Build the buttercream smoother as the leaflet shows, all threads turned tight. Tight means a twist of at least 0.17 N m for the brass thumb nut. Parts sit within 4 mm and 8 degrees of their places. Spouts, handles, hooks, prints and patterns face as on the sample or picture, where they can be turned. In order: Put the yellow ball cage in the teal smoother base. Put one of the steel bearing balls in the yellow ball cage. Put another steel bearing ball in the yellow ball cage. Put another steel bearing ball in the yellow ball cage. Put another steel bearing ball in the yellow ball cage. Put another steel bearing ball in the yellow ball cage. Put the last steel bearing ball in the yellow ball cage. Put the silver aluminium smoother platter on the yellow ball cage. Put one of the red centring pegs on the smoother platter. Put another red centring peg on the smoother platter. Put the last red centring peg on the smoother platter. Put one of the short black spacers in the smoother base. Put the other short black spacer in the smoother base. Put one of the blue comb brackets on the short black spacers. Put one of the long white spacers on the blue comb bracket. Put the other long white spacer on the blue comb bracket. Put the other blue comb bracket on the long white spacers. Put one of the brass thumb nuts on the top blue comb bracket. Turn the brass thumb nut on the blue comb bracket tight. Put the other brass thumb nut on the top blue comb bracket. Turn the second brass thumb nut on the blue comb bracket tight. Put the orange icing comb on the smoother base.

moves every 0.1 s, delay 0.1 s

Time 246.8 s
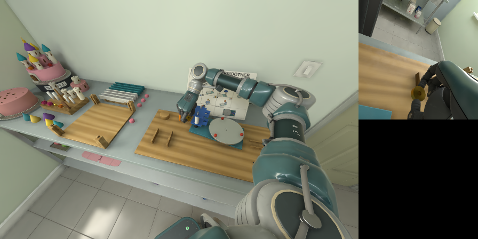C546 R513608355500600499436499423012t518528606i517564608m506545563r490542556l478542551e583560320 E471546

R533485540501514500500
R531491538500513500500e494494505
R524499530500510499500
R513506517501506499500
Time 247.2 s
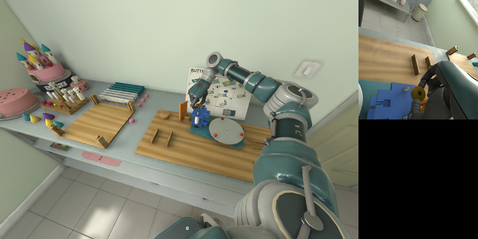C546 R526603372500600499423499437012t518528606i517564608m506545563r490542556l478542551e582558321 E471546

R505509506501503499500
hold
hold
hold
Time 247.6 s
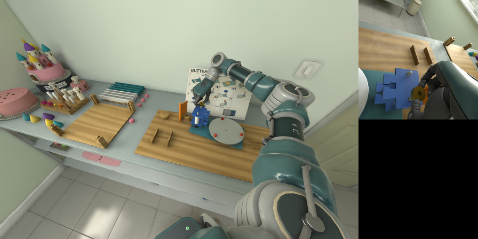C546 R530606377501600499419500442012t518528606i517564608m506545563r490542556l478542551e581558321 E471546

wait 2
R499501499
R499503500499500500500
R499504500
R500505499499500500500
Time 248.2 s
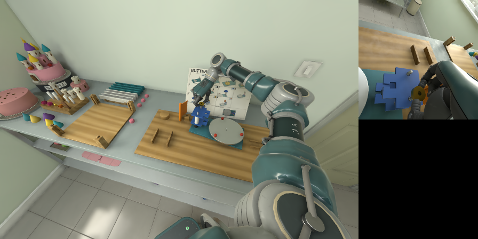C546 R530606377501600499419500441012t518528606i517564608m506545563r490542556l478542551e581559322 E471546

R500505498
R500505498
R500499498
hold
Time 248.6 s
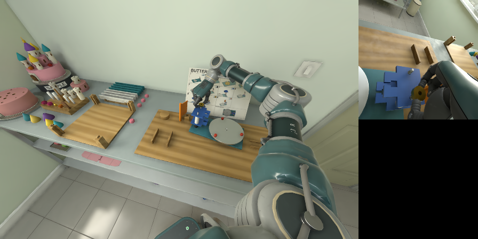C546 R530608377501600498419499441011t518529606i517564608m506545563r490542556l478542551e580559322 E471546

hold
Ri502492496r500501500
hold
hold
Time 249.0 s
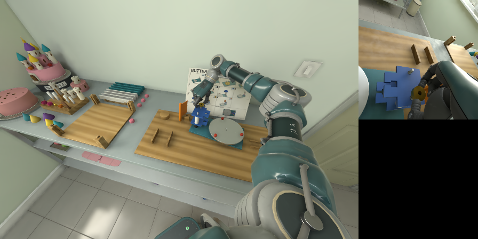C546 R530608377501600498419499441011t518529606i518564608m506545563r490543556l478542551e580559322 E471546

R499499499
R499500499499500499500
R500500499498500499500
R500500499
